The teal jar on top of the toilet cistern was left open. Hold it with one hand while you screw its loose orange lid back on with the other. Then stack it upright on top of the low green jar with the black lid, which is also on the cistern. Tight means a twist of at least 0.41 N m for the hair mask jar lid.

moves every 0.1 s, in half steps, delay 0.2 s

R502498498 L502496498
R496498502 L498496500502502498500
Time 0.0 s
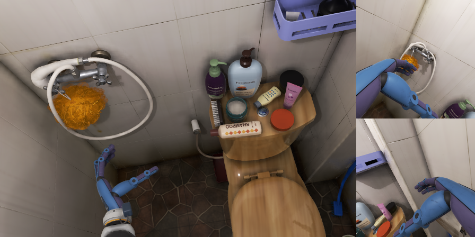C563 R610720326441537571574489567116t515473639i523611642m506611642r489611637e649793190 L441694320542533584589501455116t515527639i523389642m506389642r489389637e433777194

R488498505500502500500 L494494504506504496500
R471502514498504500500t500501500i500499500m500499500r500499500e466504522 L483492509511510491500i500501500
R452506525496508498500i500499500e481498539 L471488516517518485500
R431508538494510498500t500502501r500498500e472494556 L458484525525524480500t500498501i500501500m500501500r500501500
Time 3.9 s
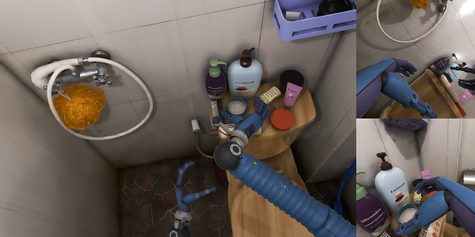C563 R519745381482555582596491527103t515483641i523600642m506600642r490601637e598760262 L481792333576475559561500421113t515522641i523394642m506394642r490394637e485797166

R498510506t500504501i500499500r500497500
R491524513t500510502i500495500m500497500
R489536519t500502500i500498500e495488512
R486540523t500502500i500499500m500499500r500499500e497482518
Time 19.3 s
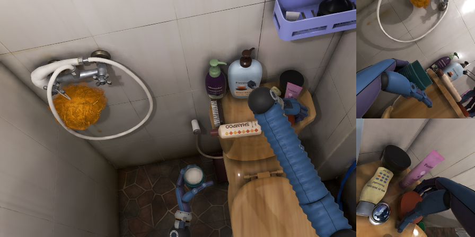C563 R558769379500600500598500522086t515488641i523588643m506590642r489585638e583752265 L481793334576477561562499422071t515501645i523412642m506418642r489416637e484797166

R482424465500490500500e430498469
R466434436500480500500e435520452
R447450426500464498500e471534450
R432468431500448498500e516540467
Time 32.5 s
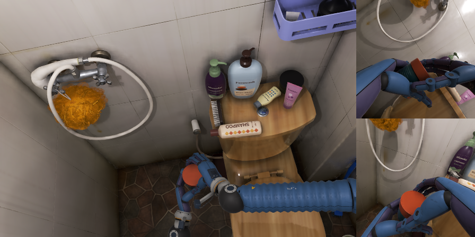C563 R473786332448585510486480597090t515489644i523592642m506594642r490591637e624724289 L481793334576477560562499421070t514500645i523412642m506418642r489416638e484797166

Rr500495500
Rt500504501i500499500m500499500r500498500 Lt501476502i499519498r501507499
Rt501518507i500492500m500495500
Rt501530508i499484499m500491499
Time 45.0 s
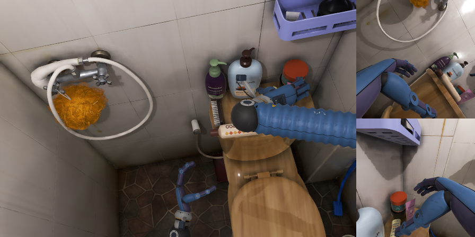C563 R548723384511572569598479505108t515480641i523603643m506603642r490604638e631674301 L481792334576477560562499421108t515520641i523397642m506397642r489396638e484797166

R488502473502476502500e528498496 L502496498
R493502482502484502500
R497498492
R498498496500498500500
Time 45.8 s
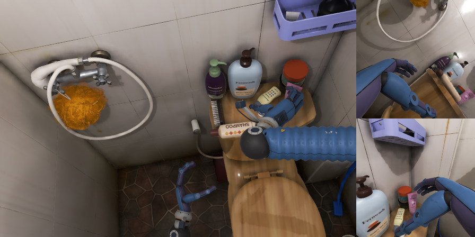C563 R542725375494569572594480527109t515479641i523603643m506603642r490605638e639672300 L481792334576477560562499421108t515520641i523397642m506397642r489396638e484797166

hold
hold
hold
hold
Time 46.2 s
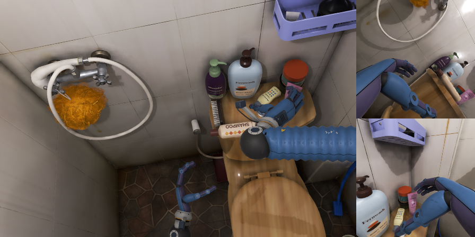C563 R542725375494569572594480527109t515479641i523603643m506603642r490605638e639672300 L481792334576477560562499421108t515520641i523397642m506397642r489396638e484797166

hold
hold
hold
hold
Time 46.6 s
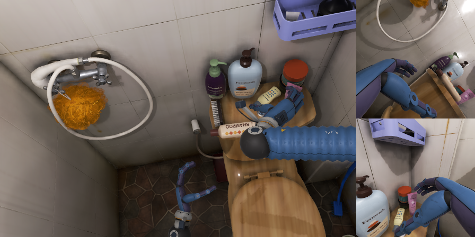C563 R542725375494569572594480527109t515479641i523603643m506603642r490605638e639672300 L481792334576477560562499421108t515520641i523397642m506397642r489396638e484797166

done
